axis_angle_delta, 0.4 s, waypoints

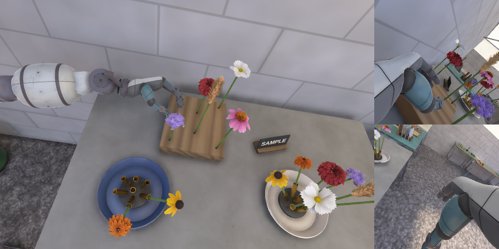R 690 68 1270, 0 0 -100, 100 0 0, 119, tips 21 -14 152, 30 130 154, 6 130 155. L 641 796 972, 89 -39 -22, -41 -91 -6, 36, tips 21 -30 153, 30 -86 155, 5 -87 155. Base. Camera 744 377 1567, -5 53 -85, 94 31 14

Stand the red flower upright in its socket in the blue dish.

right position: 0.0 0.0 0.0; rotation: 0.47 0.86 0.18 0.1
left position: 3.6 7.8 0.4; rotation: -0.75 -0.30 0.59 8.5; gripper: 3.6; thumb: 0.0 0.0 0.0; index: 0.0 0.0 -0.1; middle: 0.0 0.0 0.0
base: 0.0 0.0 0.0
